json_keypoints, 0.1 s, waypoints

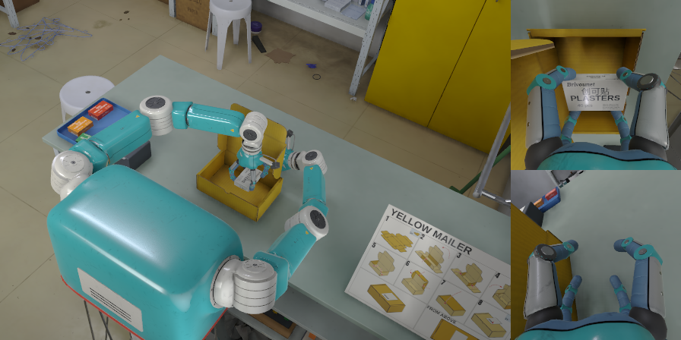R 632 17 852, 9 89 -44, 29 -45 -84, 70, tips 0 -41 123, 42 0 123, 0 42 123, -42 0 123. L 470 -16 911, 1 0 -100, -71 -71 0, 77, tips 0 46 124, 45 0 123, 0 -44 123, -44 0 123. Base. Camera -456 -499 2072, 61 30 -73, 53 -85 9
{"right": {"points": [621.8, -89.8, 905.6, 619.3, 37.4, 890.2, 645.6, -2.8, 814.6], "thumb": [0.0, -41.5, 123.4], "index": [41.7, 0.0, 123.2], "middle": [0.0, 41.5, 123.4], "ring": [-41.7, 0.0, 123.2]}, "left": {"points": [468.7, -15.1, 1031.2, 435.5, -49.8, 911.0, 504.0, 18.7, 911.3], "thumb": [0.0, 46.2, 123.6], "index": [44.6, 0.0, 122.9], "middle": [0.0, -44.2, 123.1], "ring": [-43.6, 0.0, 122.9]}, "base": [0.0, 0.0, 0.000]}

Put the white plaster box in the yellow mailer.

{"right": {"points": [622.0, -90.7, 905.6, 619.6, 36.4, 890.0, 645.7, -3.7, 814.7], "thumb": [0.0, -41.4, 123.2], "index": [41.9, 0.0, 123.1], "middle": [0.0, 40.6, 123.5], "ring": [-41.9, 0.0, 123.1]}, "left": {"points": [469.3, -14.3, 1016.3, 441.3, -43.7, 896.2, 499.3, 14.2, 896.5], "thumb": [0.0, 39.7, 123.3], "index": [31.1, 5.0, 121.1], "middle": [4.0, -35.0, 122.1], "ring": [-35.8, 4.0, 122.0]}, "base": [-0.1, 0.0, 0.000]}
